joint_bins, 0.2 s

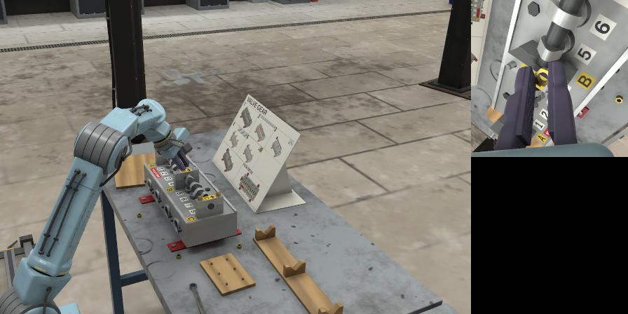R joints -13 29 43 84 -71 75 -77, 549 331 213, 49 -5 -87, -73 -57 -38, 12. Torso joints 438. Base. Camera 83 -1005 922, 39 81 -43, 90 -43 1

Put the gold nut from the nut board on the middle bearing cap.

111 135 122 118 108 145 62 0 128 128 128 128
